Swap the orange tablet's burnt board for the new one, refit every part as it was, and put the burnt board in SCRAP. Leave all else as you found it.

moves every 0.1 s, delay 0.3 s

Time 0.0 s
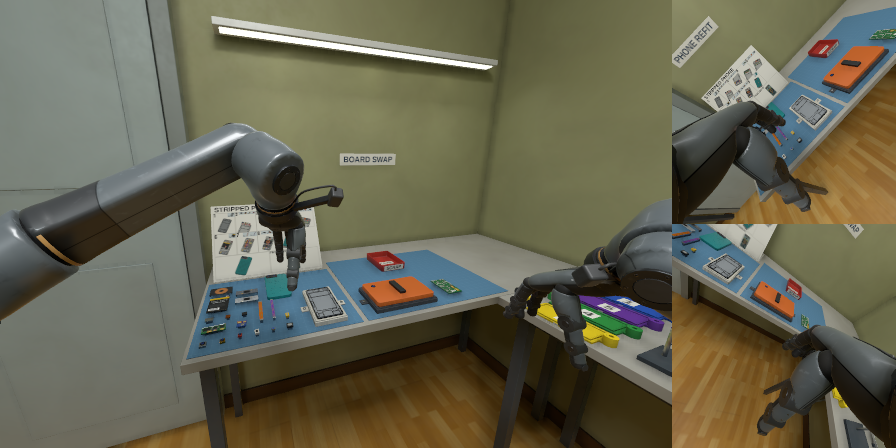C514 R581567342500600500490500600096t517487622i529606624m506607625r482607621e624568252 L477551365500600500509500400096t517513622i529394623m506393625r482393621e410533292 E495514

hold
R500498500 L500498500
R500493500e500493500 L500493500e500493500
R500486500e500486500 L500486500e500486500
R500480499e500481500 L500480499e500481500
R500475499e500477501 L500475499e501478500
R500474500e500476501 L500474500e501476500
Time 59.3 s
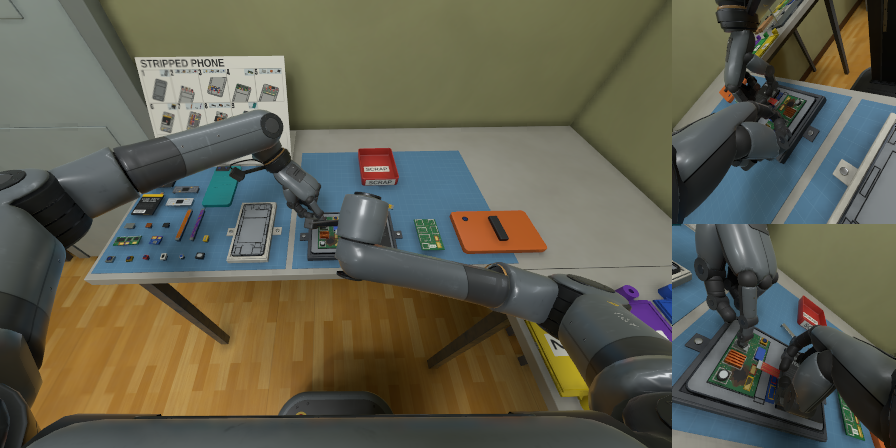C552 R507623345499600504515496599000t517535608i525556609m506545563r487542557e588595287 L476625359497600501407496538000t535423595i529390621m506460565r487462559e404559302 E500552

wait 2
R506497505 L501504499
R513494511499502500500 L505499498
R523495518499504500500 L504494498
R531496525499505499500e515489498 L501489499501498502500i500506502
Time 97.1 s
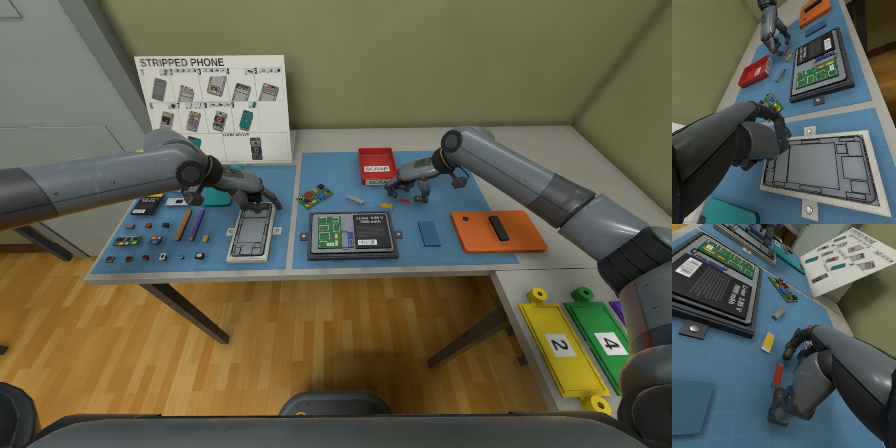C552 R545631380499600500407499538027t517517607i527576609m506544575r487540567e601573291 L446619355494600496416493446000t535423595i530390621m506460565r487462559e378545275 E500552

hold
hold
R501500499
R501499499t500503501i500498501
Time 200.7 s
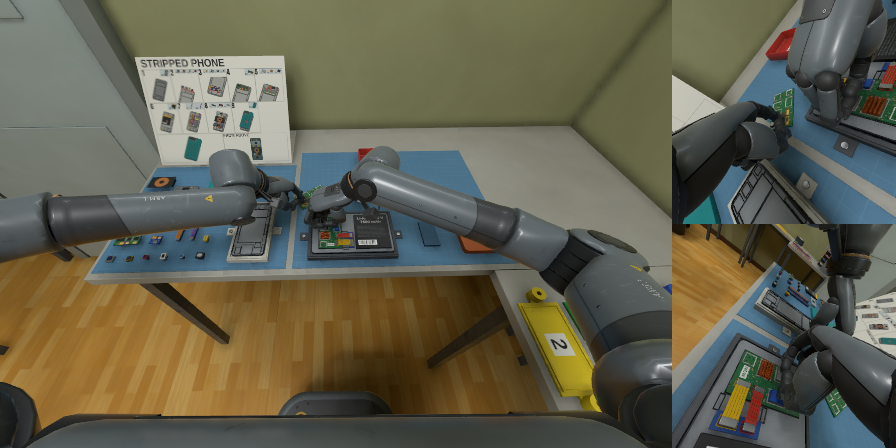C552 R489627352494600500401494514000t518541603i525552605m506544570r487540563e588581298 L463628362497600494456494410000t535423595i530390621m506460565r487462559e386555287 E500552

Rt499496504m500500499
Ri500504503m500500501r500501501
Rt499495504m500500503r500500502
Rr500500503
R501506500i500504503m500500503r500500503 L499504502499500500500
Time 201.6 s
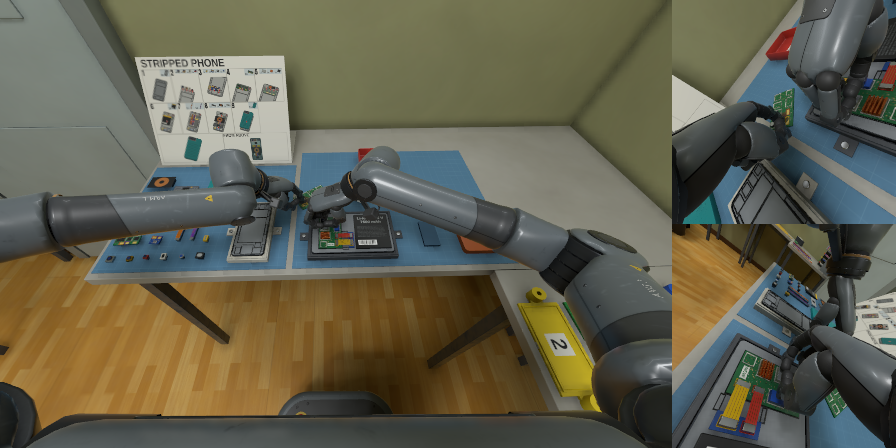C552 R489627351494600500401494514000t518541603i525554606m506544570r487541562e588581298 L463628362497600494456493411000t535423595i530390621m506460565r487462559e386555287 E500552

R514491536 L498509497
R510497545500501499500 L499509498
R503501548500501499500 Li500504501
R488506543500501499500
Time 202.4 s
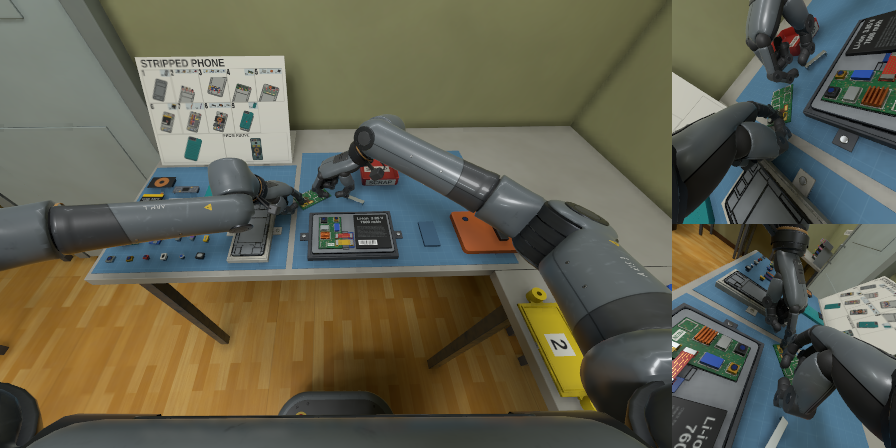C552 R492623376495600499401495516004t517532608i525561609m506544575r487540567e575575307 L462631362498600496456496410000t535423595i530387619m506460565r487462559e385557285 E500552

R469507500501501500500 Li499506503
R479507500
R488506500 Li499507503
R495504500 Li499509503
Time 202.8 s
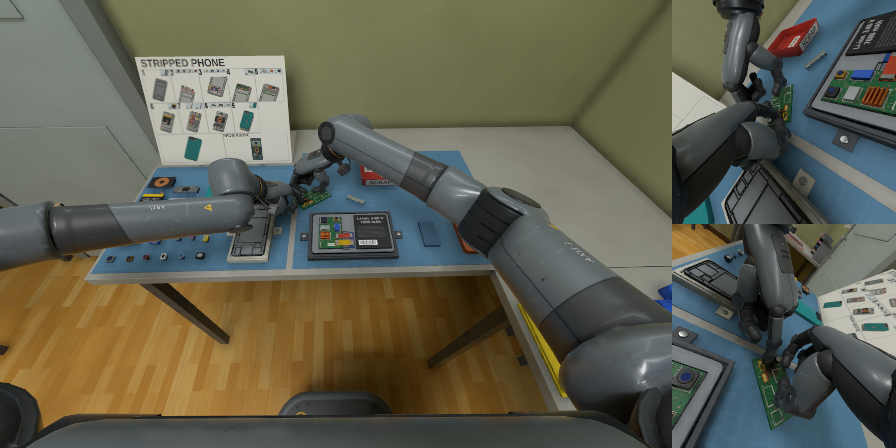C552 R476627382496600499402496517004t517532608i525561609m506544575r487540567e556574311 L462631362499600496456496410000t535423595i530387619m506460565r487462559e385557285 E500552

hold
R500501501 Li499509503
R500501501 Li499510504
hold
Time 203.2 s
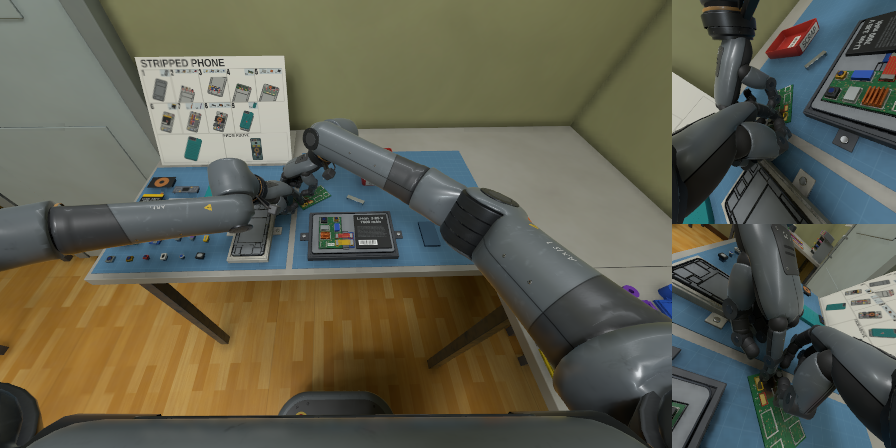C552 R470629381496600500402496518004t517532608i525561609m506544575r487540567e551574311 L462631362499600496456496410000t535423595i530387619m506460565r487462559e385557285 E500552

R498503501
R497506501 Li499510503
R497507501
R499507501 Li499510503
Li499511503
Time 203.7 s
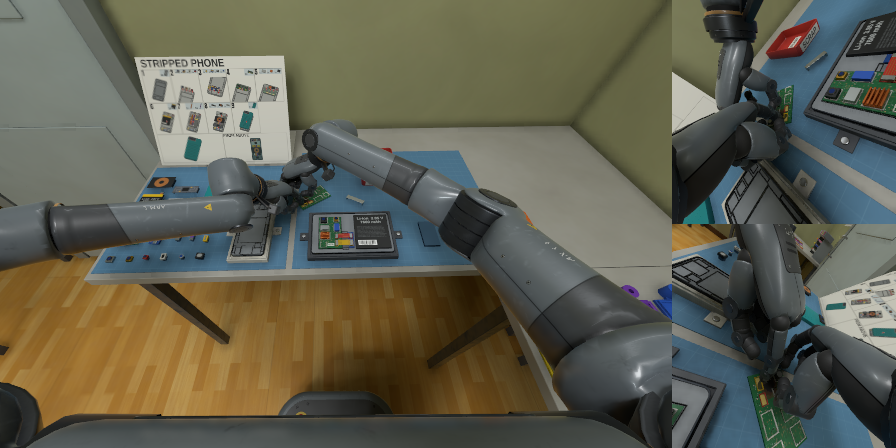C552 R469630382496600500402496518004t517532608i525561609m506544575r487540567e550574311 L462631362499600496456496410000t535423595i530388620m506460565r487462559e385557285 E500552

hold
Rt500503500i500498500 Li499511504
Rt500506500i500495500
Li499512504
Rt500499500i500498500
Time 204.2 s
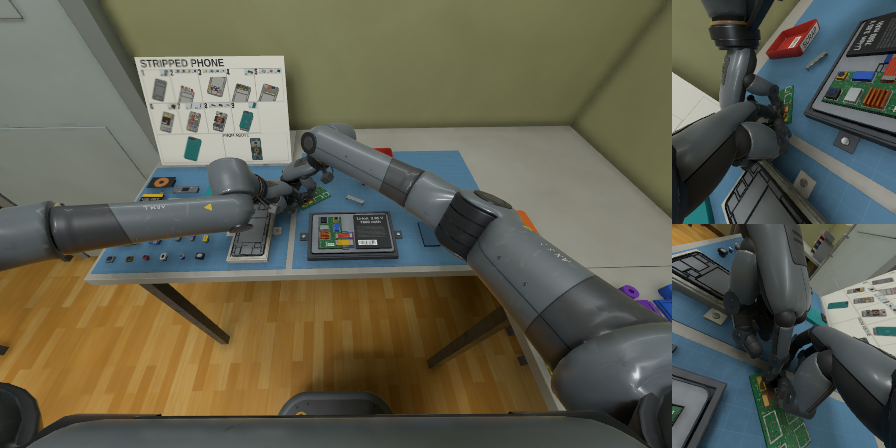C552 R469632382496600500402496518004t517532608i525561609m506544575r487540567e549575310 L462631362499600496456496410000t535423595i530389620m506460565r487462559e385557285 E500552

Rt501503498i500497498m500500499r500500499
Rm500500498r500500498 Li499512504
Rt501504498i500496498
Rm500500498r500500498 Li499512504
Rr500500498 Li499513504
Rt501505498i500495498m500500498
hold
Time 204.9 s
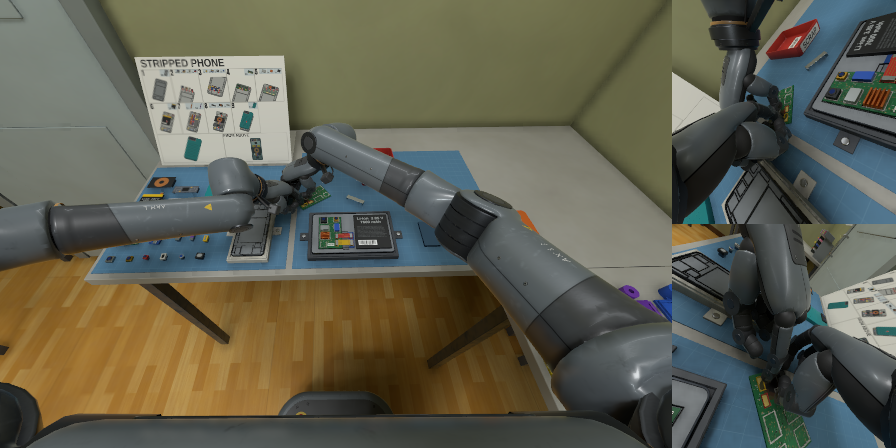C552 R469631382496600500402496518000t517535608i525558609m506544573r487540565e549575310 L463631362499600497456496410000t535423595i530389621m506460565r487462559e385557285 E500552

Rt501507497i499494497m500500498r500500499 Li499513503
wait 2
R500500501t502509496i500492496m500500499r500501498
R500499501 Li499513504
R499497501
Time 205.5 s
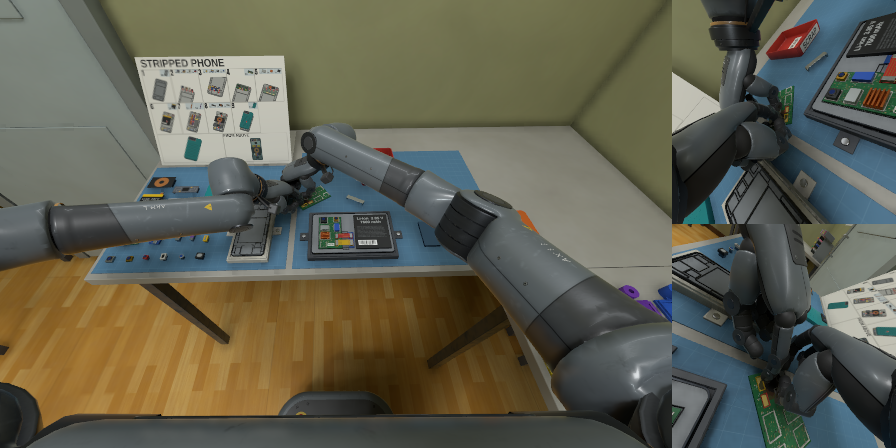C552 R469631382496600500402496518000t517535608i525558609m506544570r487540563e549575311 L463631362499600497456496410000t535423595i530390620m506460565r487462559e385557285 E500552

R499495501t502511495i499490495m500500499r500500499
R500494501 Li499512504
R500493501t502511494i499490494m500500498r500500499e503494502
R499493500t501507497i499494497m500500497r500501498 Li499511503
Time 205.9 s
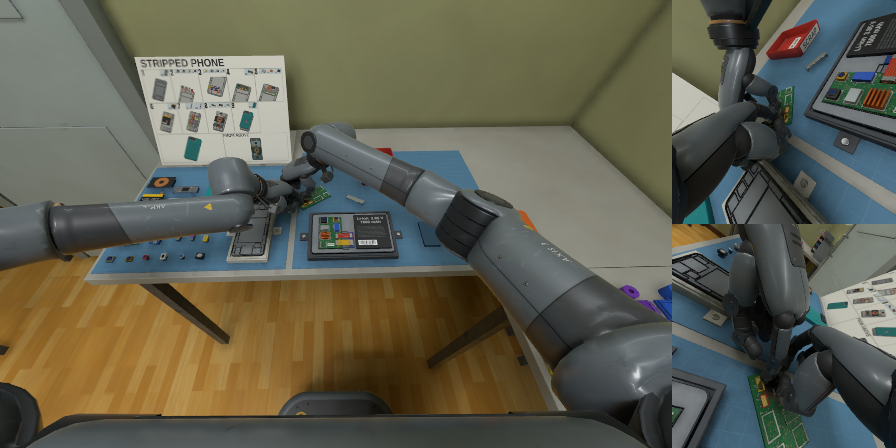C552 R469631382496600500402496518000t517535608i525557609m506544569r487541561e549575310 L463631362499600497456497410000t535423595i529391621m506460565r487462559e385557285 E500552

R499493501t501507497i499493497
Rt500500503i500499503m500500508r500499507
Rt501501500i500499500
R500501500t502509496i499492495m500500504r500499503
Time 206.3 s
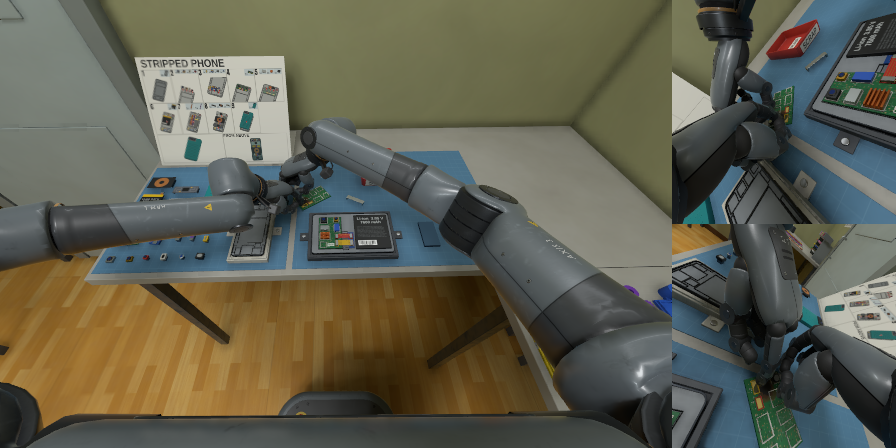C552 R468628381496600500402496518000t517542605i524552606m506544566r487542559e550573311 L463631362499600497456496410000t535423595i529391621m506460565r487462559e385557285 E500552

Rt504517490i499485489m500500497r500500497 Li499511503
Rt503513492i499488492m500500497r500500497
Rt502507496i499493495m500500497r500500497 L500501501500500500500i499510503
Rt502502499i500497499m500500497r500500497
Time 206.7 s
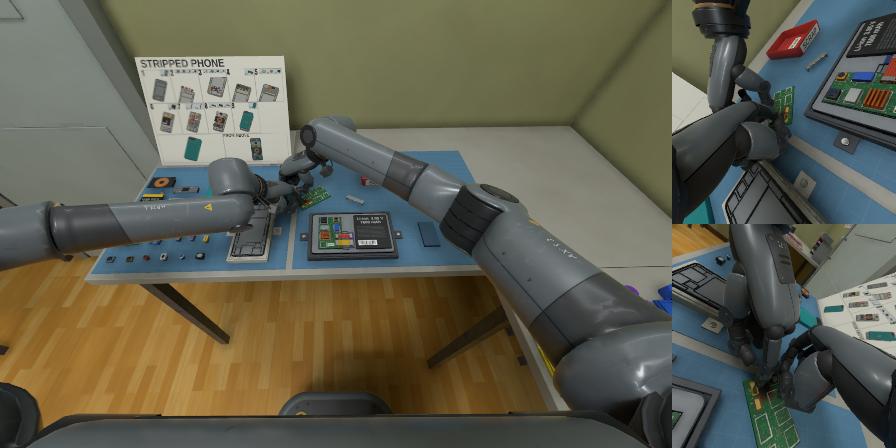C552 R468627381496600500402496518000t517542606i524551608m506544573r487541564e550573311 L463631362499600497456497410000t535423595i529391621m506460565r487462559e385557285 E500552

Rt501498500i500501500m500500497 Li499507502
Rt501498500i500501500m500500497r500501497 Li499506502
Rr500501499 Li500505501
Rm500500499r500501500 Li500504501
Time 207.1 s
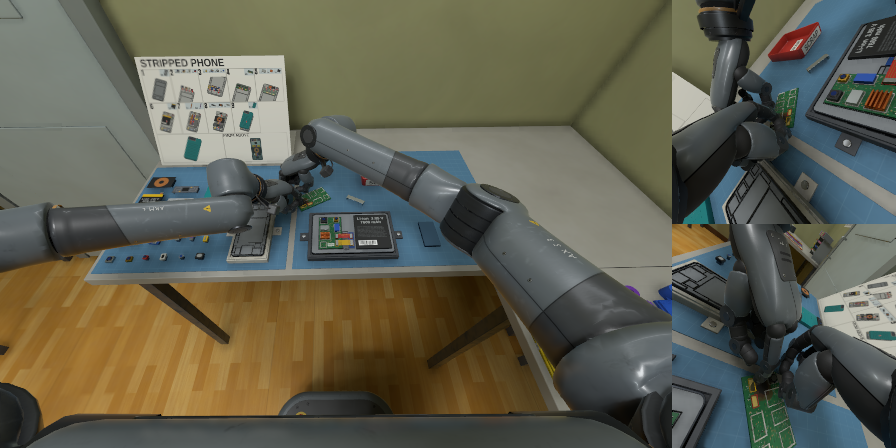C552 R469627381496600500402496518000t516542606i524551608m506544568r487541560e550573311 L463630362500600498456498410000t535423595i529397623m506460565r487462559e385558285 E500552

Rt500498500i500502500m500500502r500500502 Li501500500
Rt501494501i501506501m500500506r500499505 Li500502501
Rt501491501i501509501m500499507r500499506 Li500501500
Rm500500506r500499505 Li500498499
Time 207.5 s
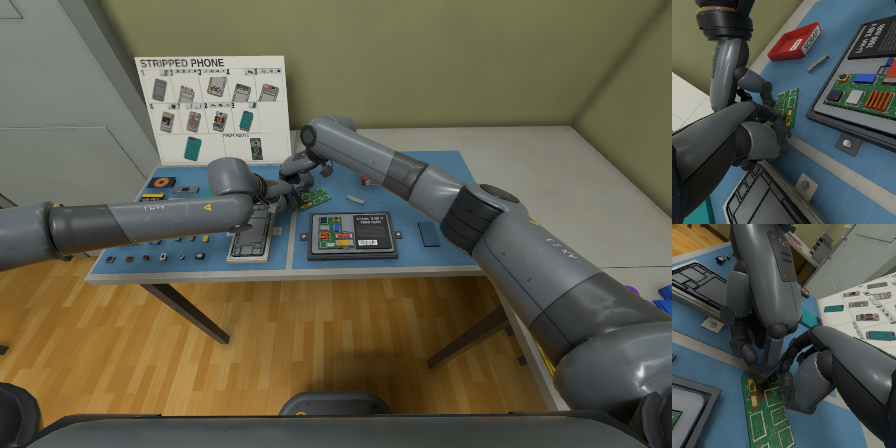C552 R469627381496600500402496518000t516540606i524552608m506544566r487542559e550573311 L463630362500600498456498410000t535423595i529397623m506460565r487462559e385557285 E500552

Rr500500503 Li500497499
Rr500500502 Li500498500
Li500498499
Rt500501500i500499500 Li500497499
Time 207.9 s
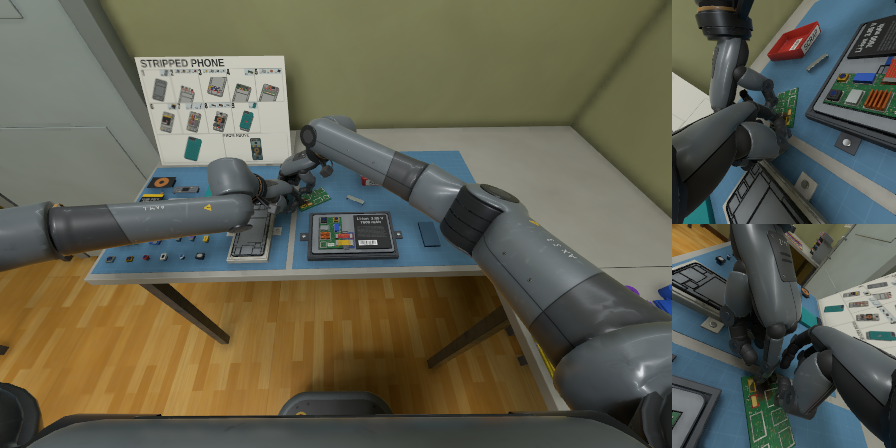C552 R469627381496600500402496518004t517532607i525561609m506543574r487540565e550573311 L463631362499600498456498410000t535423595i529395622m506460565r487462559e385557285 E500552

Li500497499
Li500497499
hold
Li500499500
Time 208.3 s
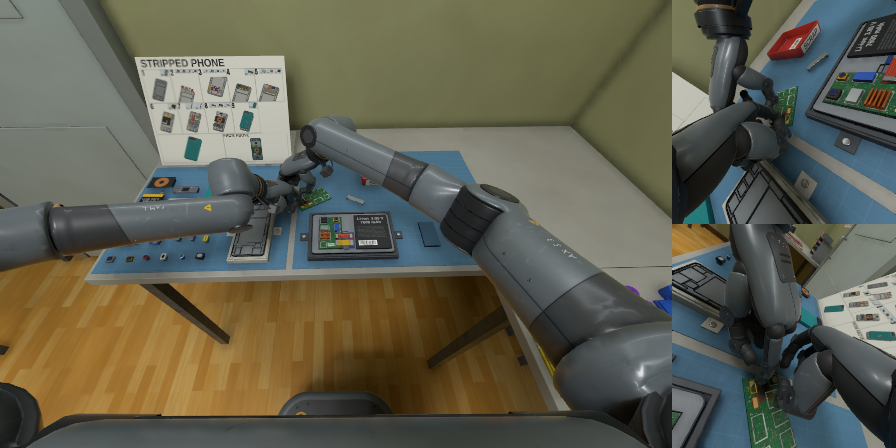C552 R469627381496600500402496518005t517531607i525561609m506544575r487540567e550573311 L463631362499600497456497410000t535423595i529393621m506460565r487462559e385558285 E500552

Li500499500
R500500500 L500500500
hold
hold
R502501499 L502497499498500501500
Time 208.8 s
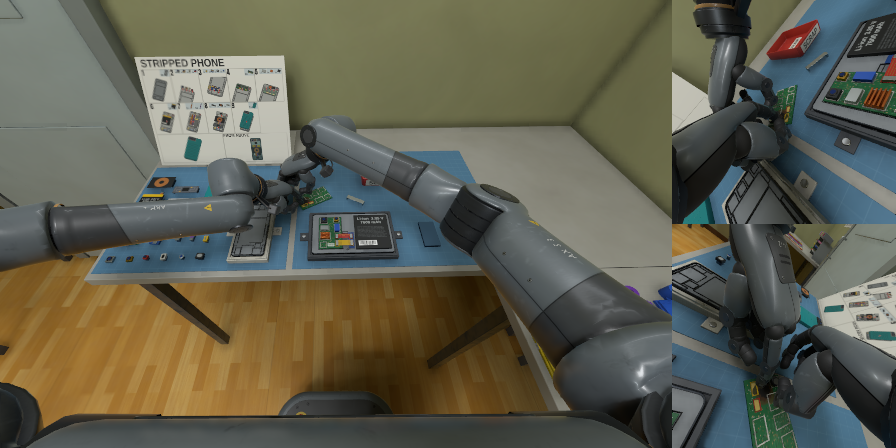C552 R469627381496600500402496518003t517532607i525560609m506544575r487540567e550573311 L463631362499600497456497410000t535423595i530389620m506460565r487462559e385558285 E500552

R504503497 L503494497497500502500
R504506498501500500500 L503497497i500501500
R502506499 L501502498499499501500
L499505498
L499506498
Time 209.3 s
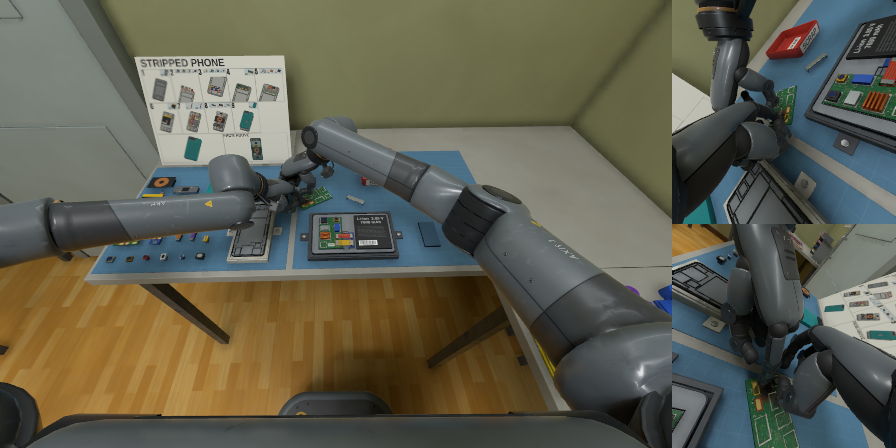C552 R469627381496600500402496518003t517532607i525560609m506544575r487540567e552573311 L463630362498600495456495410000t535423595i530389620m506460565r487462559e386556286 E500552

L498508497
R500501500 L498509497i500502501
L499509498498500501500
L499508499i500505502
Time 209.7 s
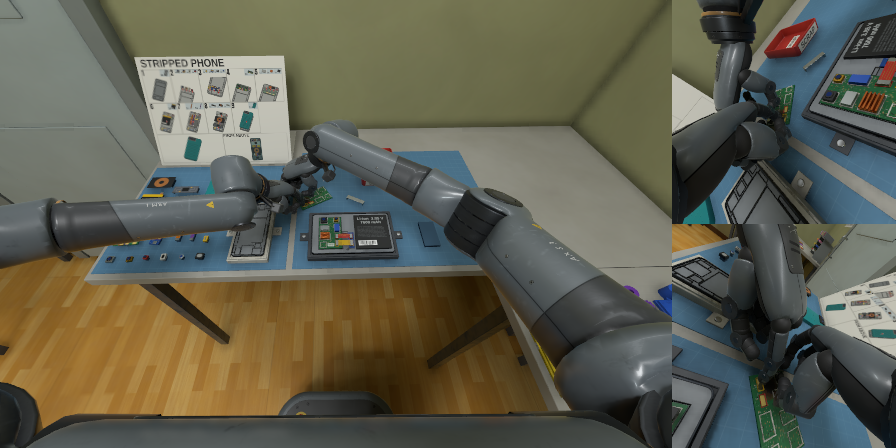C552 R470629381496600501402496518003t517532607i525560609m506544575r487540567e552574311 L463630361497600494457494410000t535423595i530389620m506460565r487462559e386557286 E500552

hold
Li499506503
Li499507503
hold
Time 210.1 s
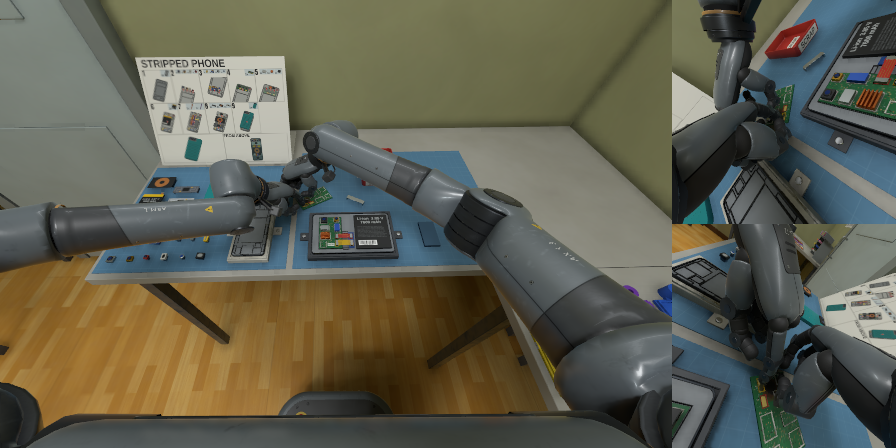C552 R470629381496600501402496518003t517532607i525560609m506544575r487540567e552574311 L463631361498600496456496410000t535423595i530386619m506460565r487462559e385558285 E500552

R500501502
R500501503 Li499507503
Li499508503
hold
Li499509503
Li499508503
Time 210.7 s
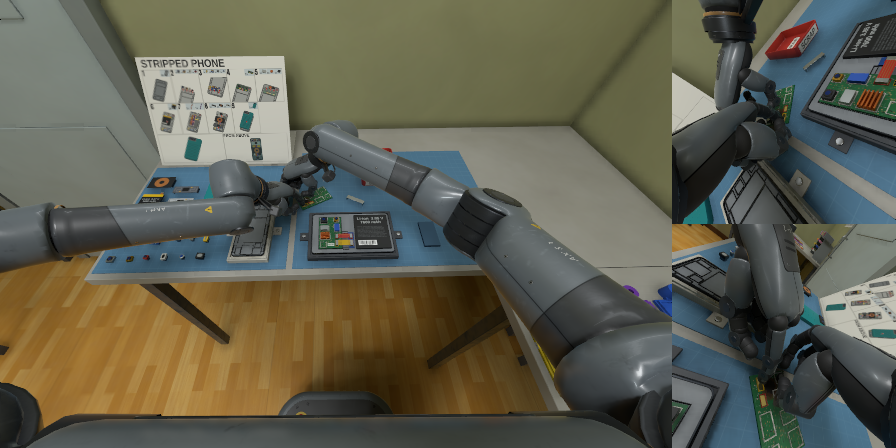C552 R470629381496600501402496518003t517532607i525560609m506544575r487540567e552574311 L463631361499600496456496410000t535423595i530387620m506460565r487462559e385558285 E500552

R500502501500503500500
R499504503499507500500 Li499508503
R499506504499507500500
R500507503
R500506501 Li499509503
hold
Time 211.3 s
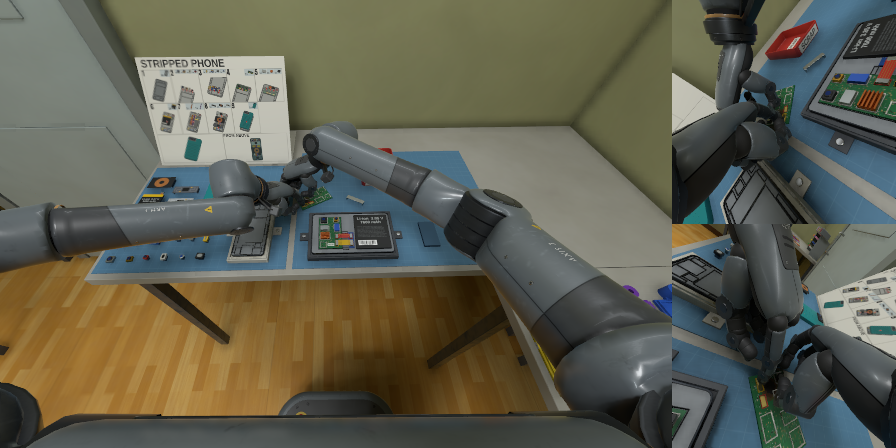C552 R470630381496600501402496521003t517532607i525560609m506544575r487540567e552575311 L463631361499600496456496410000t535423595i530388620m506460565r487462559e385558285 E500552

hold
Rt500502500i500497500 Li499510503
Rt500504500i499495500
Li499511503
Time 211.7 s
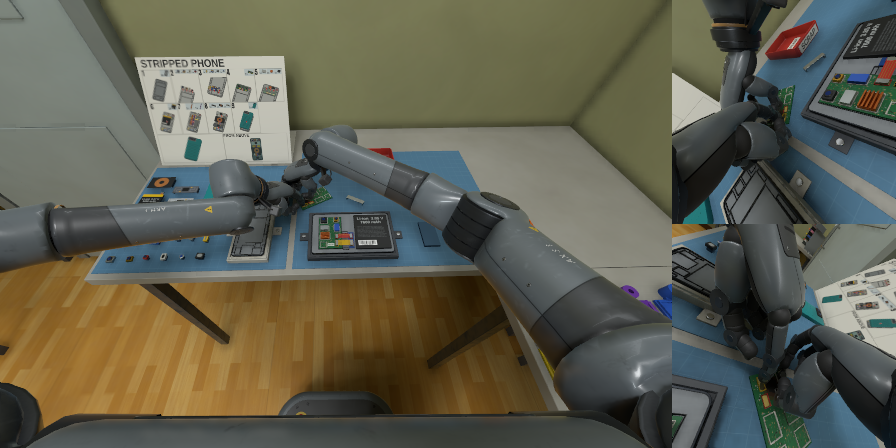C552 R469632382496600500403496526003t517532607i525560609m506544575r487540567e552575310 L463631361499600496456496410000t535423595i530388620m506460565r487462559e385558285 E500552

Rt500499500i500499500
Rt501503498i500497497m500500499r500500499
R500501501m500500498r500500498 Li499511503
Rt501504499i500496498
Rt501504499m500500498r500500498 Li499512503
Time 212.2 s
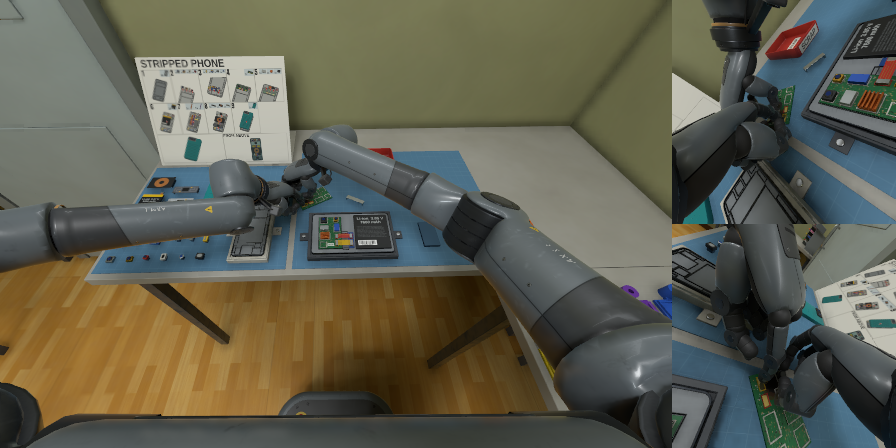C552 R469632382496600500403496525000t517533608i525557610m506544575r487540567e552575310 L463631361499600496457496410000t535423595i530389620m506460565r487462559e385558285 E500552

Rt501505498i500495498m500500498r500500498
Ri500494498m500500498 Li499512504
R500501501t501506498i499494497r500500498 Li499510504
R500500501 Li499510504
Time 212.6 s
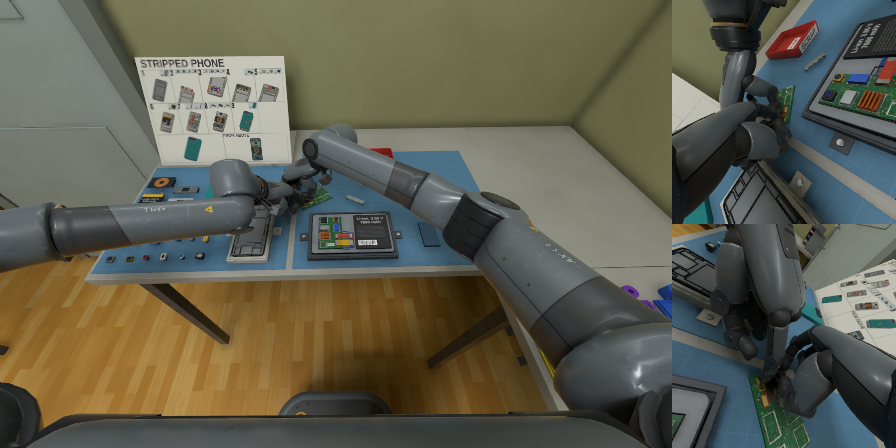C552 R469632382496600500403496525000t517534607i525557609m506544573r487540565e552575310 L463631361499600496456496410000t535423595i530389620m506460565r487462559e385558285 E500552

R500498501t501507497i499493496m500500499 Li499511503
R500496501t502508497i500492496 Li499510503
R500495501t502509496i499491495m500500498r500501499 L498509498
R500494501
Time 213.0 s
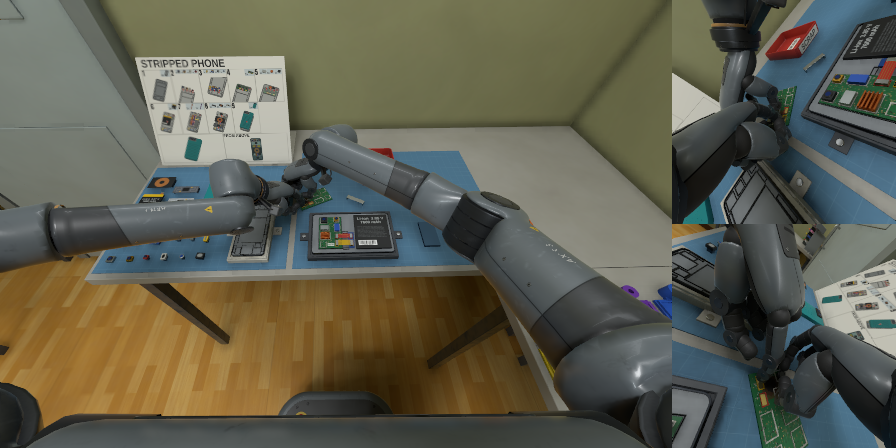C552 R470631382496600500403496526000t517534607i525557609m506544571r487541562e552575311 L463631361499600497456496410000t535423595i529391621m506460565r487462559e385558285 E500552

R500493501t502511495i499490495 Li499509503
R500492501
R500495501t502512494i499489493m500500499r500500499
Li499508503
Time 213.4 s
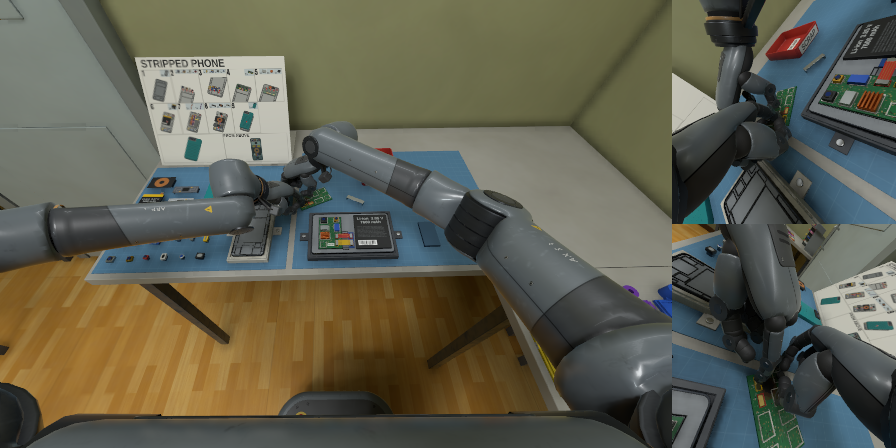C552 R470629382496600500403496525000t517534608i525556609m506544569r487541561e553575311 L463631361499600497456496410000t535423595i529391621m506460565r487462559e385558285 E500552

Rt503513493i499488492r500500499
Li499508502
Rt503515492i499487491m500500499r500500499 Li499507502
hold
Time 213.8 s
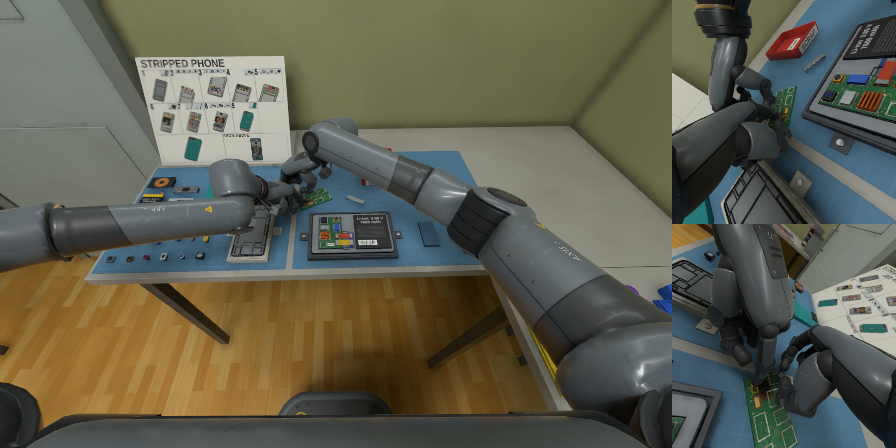C552 R470627382496600500403496526000t516534608i525556609m506544568r487541561e553574311 L463631361499600497456496410000t535423595i529391621m506460565r487462559e385558285 E500552

R504500501500498500500t504516492i499486491m500501498
R513498500500495500500t504516491i499485490r500501498
R523496499501490499500m500501498 Li499507502
R530494497501485499500t503515492i499486491m500500498r500501498
R533492493500482499500t503514493i499487492
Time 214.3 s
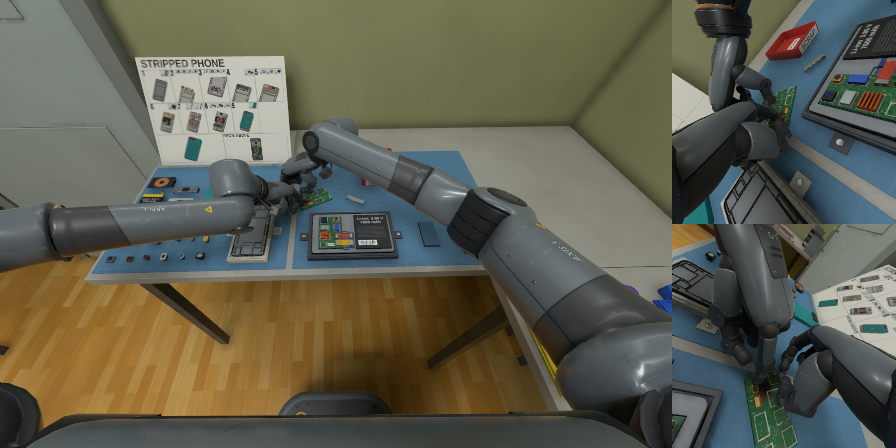C552 R470627382496600500403496525000t516534608i525556610m506544567r487541559e554574311 L463631361499600497456496410000t535423595i529391621m506460565r487462559e385558285 E500552

R532492488500482499500
R529493482501482498500t503513493i499488492e525496497 L499507500i499506502
R525493475501481498500 L501503503
R519494469500480498500 L502498505
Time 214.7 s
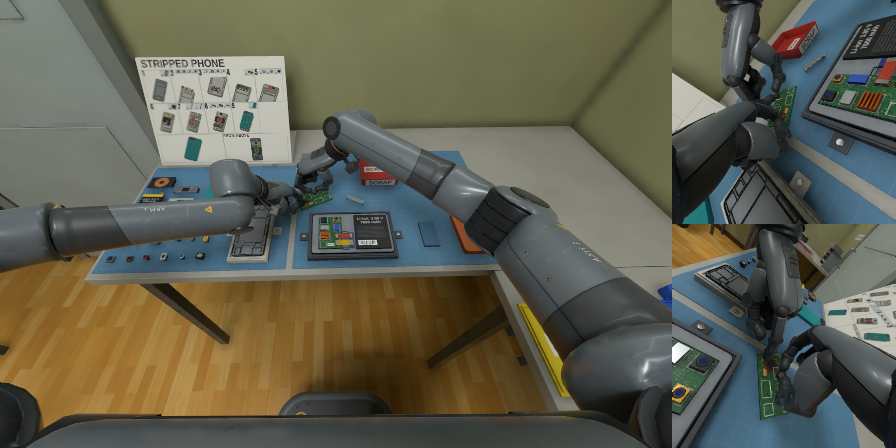C552 R482624380497600502400497504000t516534608i525556610m506545564r486543557e561573311 L463631361499600497456496410000t535423595i529391621m506460565r487462559e385558285 E500552

R511496464500480498500 L502493506
R503498461500481498500 L500486503498502501500
R497499459501481498500 L497478499499505501500i500496499
R492500459501480498500 L487473494500509501500i501494498
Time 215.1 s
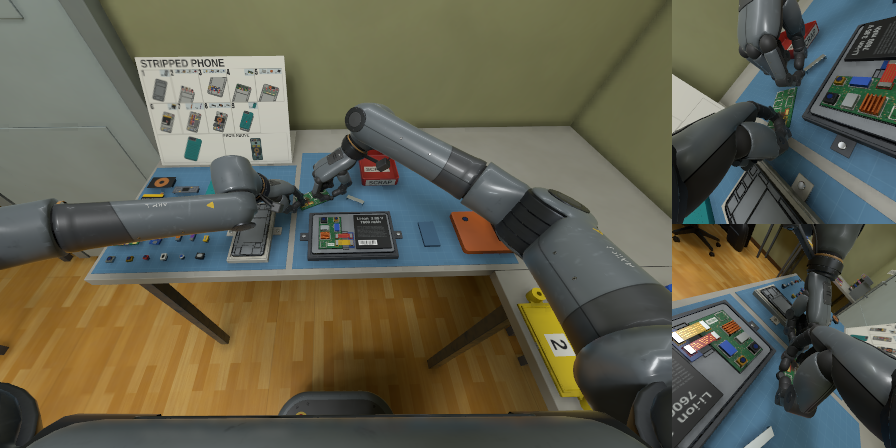C552 R493620369499600504403500476000t516534608i525556610m506545564r486543557e572573308 L464630362498600495456495410000t535423595i529395622m506460565r487462559e386557286 E500552

R489502461500481498500e500500500 L476470488500513500500
R487506464500482499500 L465474483500515500500i500497499
R487509469501483499500 L458480480500516500500
R490511477500487499500 L456488478500516500500
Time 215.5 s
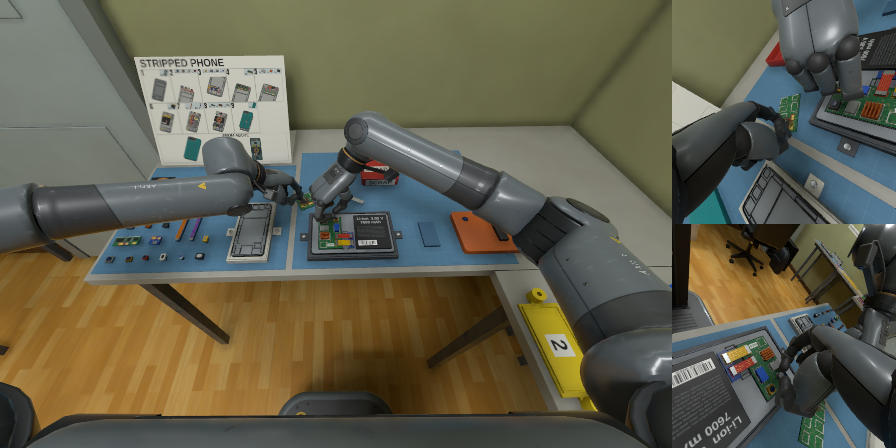C552 R493620352500600506414503449000t516534608i525556610m506545564r486543557e577574306 L462621361496600494450493414000t535423595i529393622m506460565r487462559e384551285 E500552

R495511488500493499500 L457494478500515500500
R498509496 L463500482499513500500
R500504500500499500500 L473503488499510500500
L485505493499506500500
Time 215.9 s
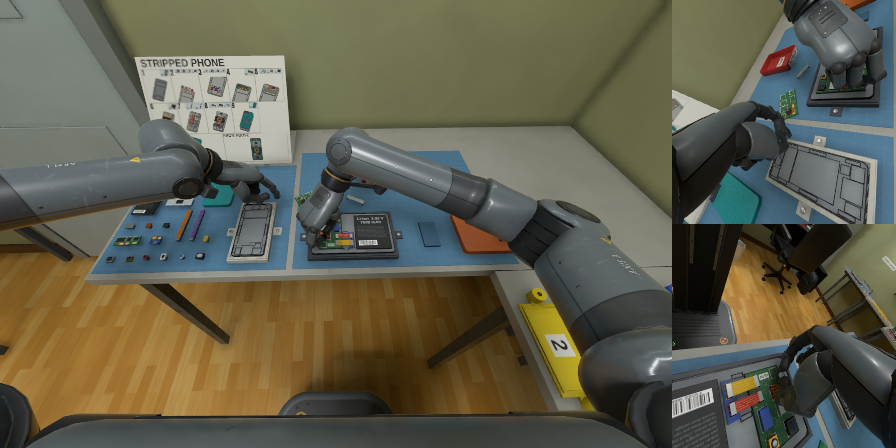C552 R488623339501600507429505430000t516534608i525556610m506545564r486543557e576576306 L445612353495600495431493428000t535423595i530390621m506460565r487462559e376540270 E500552

L494503497
R500500500
hold
hold
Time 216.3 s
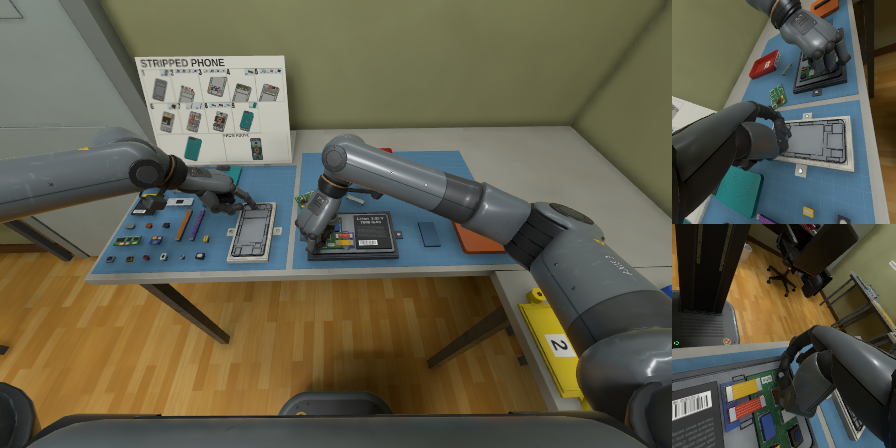C552 R488626338501600507431506428000t516534608i525556610m506545564r486543557e575577306 L433613347495600496422493438000t535423595i530390621m506460565r487462559e374536262 E500552

hold
hold
R500500499
hold
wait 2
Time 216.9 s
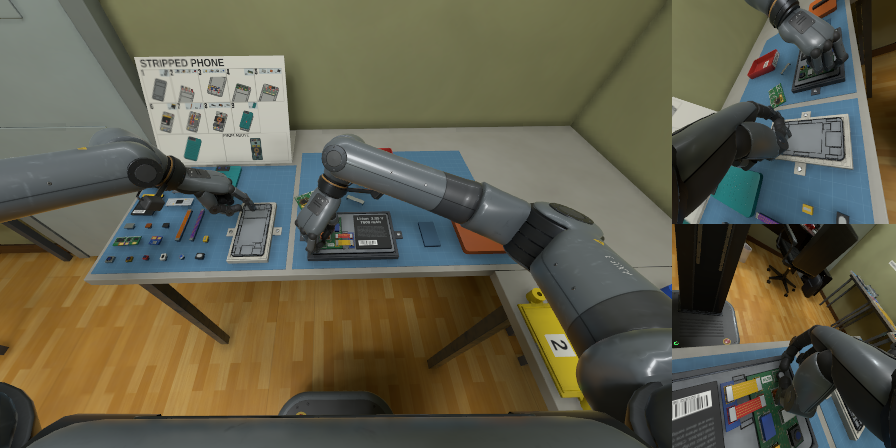C552 R488626338501600507431506428000t516534608i525556610m506545564r486543557e575577306 L433613347495600495421493439000t535423595i530390621m506460565r487462559e374536262 E500552

R500500499502500502500
R501500499503500504500
R501501499502500504500
R500502499
R500502500
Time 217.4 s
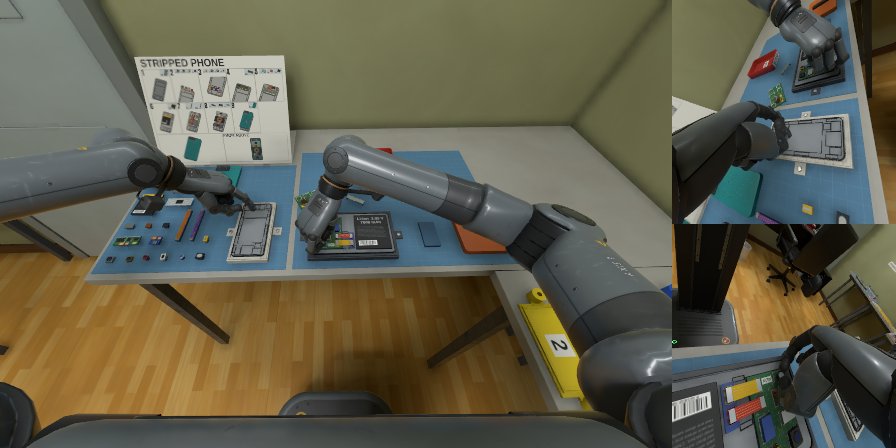C552 R488626338500600508431506428000t516534608i525556610m506545564r486543557e576577305 L433613347495600495421493439000t535423595i530390621m506460565r487462559e374536262 E500552

R499502500
hold
L500500500
hold
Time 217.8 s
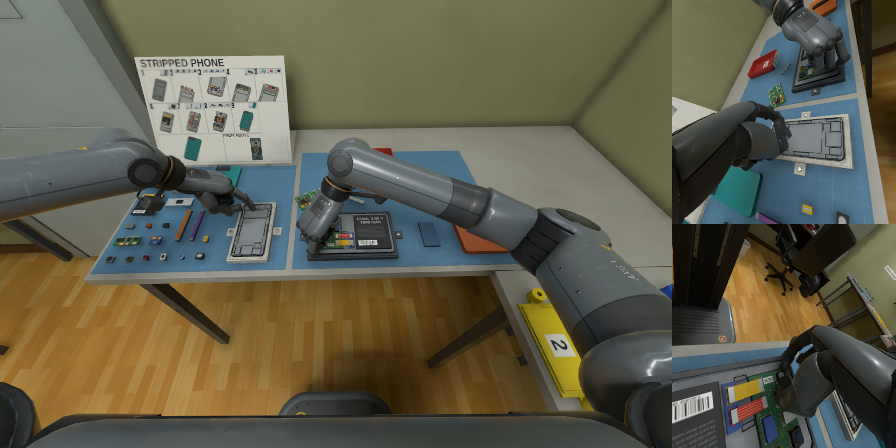C552 R488626338496599510430505428000t516534608i525556610m506545564r486543557e577578304 L433613347495600495421493439000t535423595i530390621m506460565r487462559e374536262 E500552

hold
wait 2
R500501500498500499500t504512494i499489493
R499503501496500499500
R499504501493500498500
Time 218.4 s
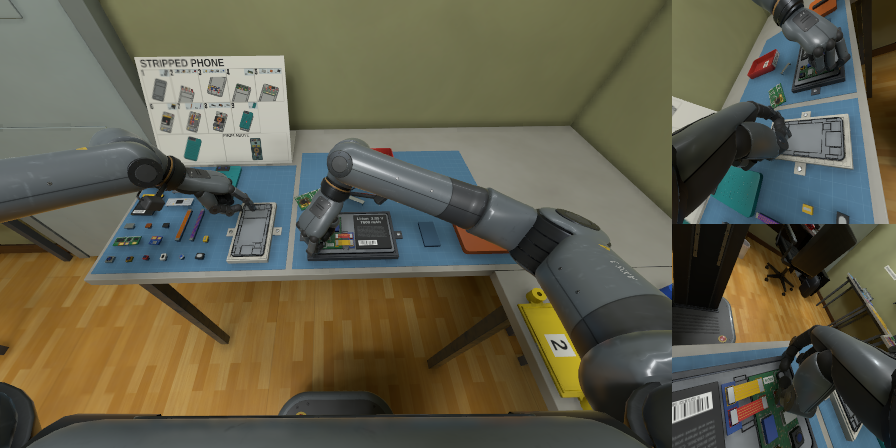C552 R488627338496599510430505428000t516534608i525556609m506545564r486543557e577578304 L433613347495600495421493439000t535423595i530390621m506460565r487462559e374536262 E500552

R500505501492500498500
R500504501494500499500i499490494
R500502500t502509496i499492495
R500501500t501503499i500497498
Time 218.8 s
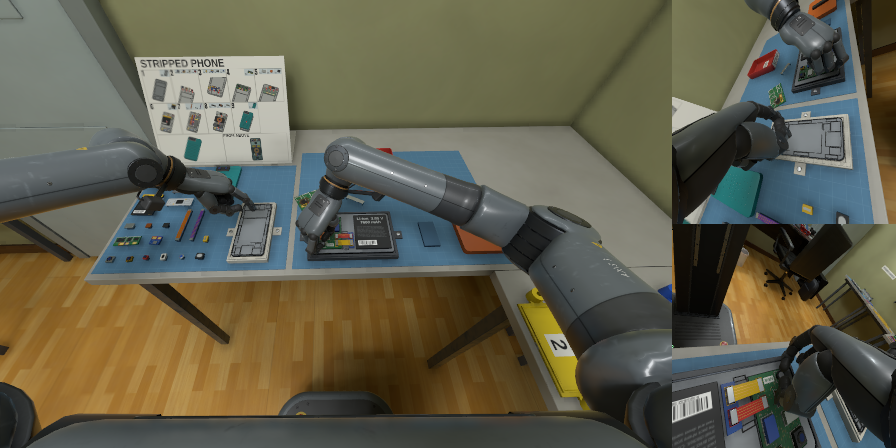C552 R488627338498600504431502428000t517534608i525556609m506545564r486543557e575578305 L433613347495600495421493439000t535423595i530390621m506460565r487462559e374536262 E500552

Rt500499501i500500499
Rt500498501i500501500
Rt500497500i500502500
Rt500496500i500503500
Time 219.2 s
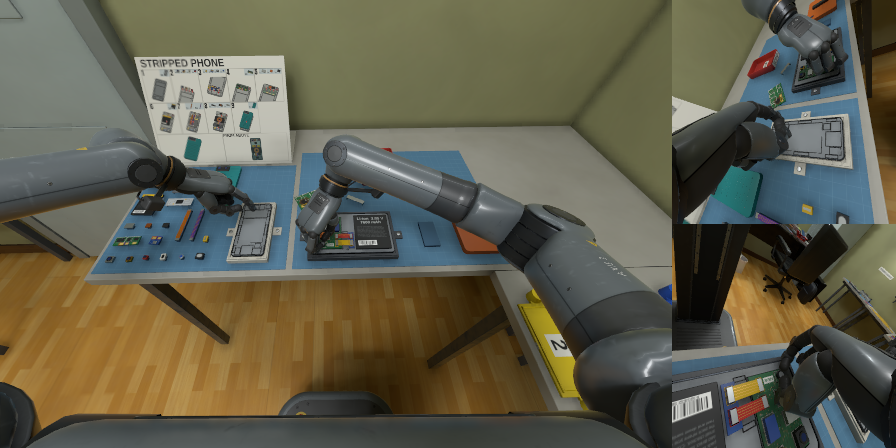C552 R488627338499600500431499428000t517534607i525557610m506545564r486543557e573578306 L433613347495600495421493439000t535423595i530390621m506460565r487462559e374536262 E500552

Rt500495500i501504500
Rt499495501
Rt499495501
Rt500495502
R501501501499500500500t500496502
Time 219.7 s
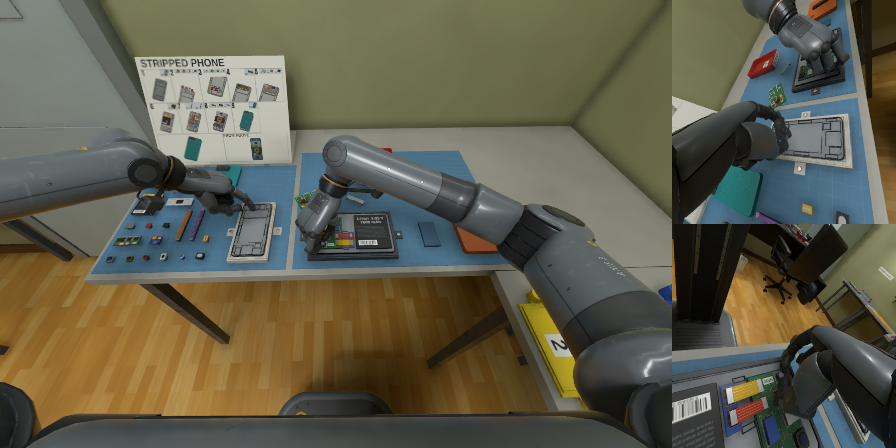C552 R488627338499600499431499428004t517532606i525560609m506545564r486543557e573578306 L433613347495600495421493439000t535423595i530390621m506460565r487462559e374536262 E500552

R501498501496500502500
R502496502494500504500
R501497502495500504500
hold
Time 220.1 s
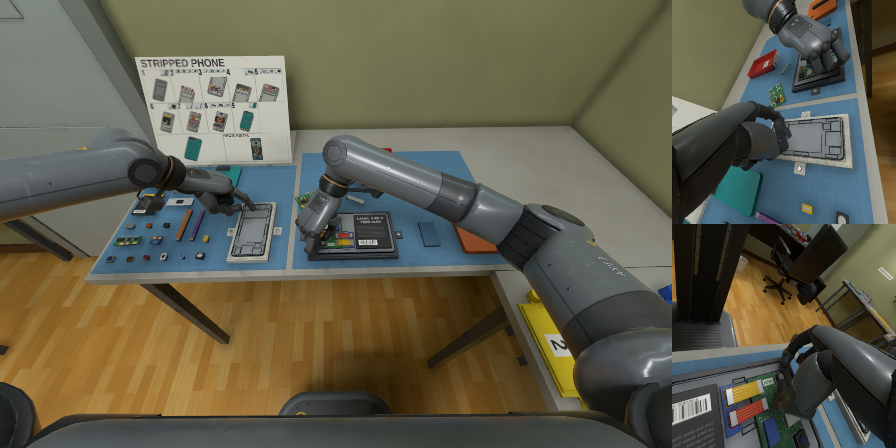C552 R488627338499600498431498428008t517528607i525562610m506545564r486543557e573578306 L433613347495600495421493439000t535423595i530390621m506460565r487462559e374536262 E500552

Rt500502500
Rt500503499i499496499m500499511r500498510
Rt500506499i499494499
hold
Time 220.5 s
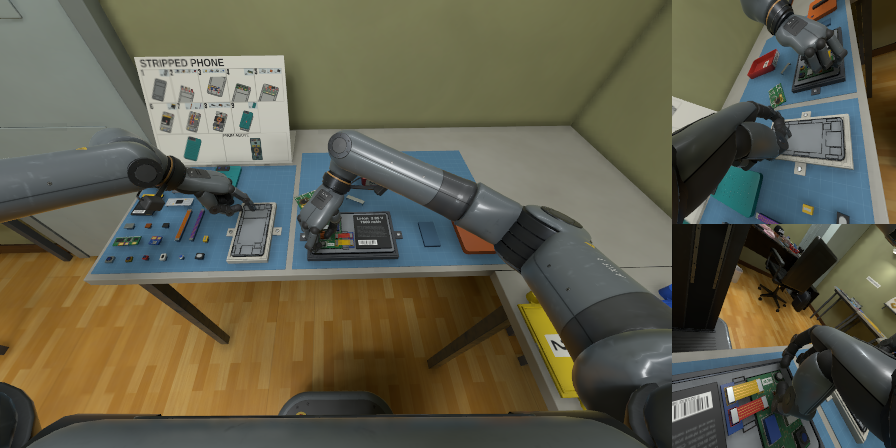C552 R488626338495600493431491428010t517526608i525562610m506545564r486543557e572578305 L433613347495600495421493439000t535423595i530390621m506460565r487462559e374536261 E500552

Rt500504500i499495500r500500502
Ri499495500
Rt500503500i499495500
Rt500504500
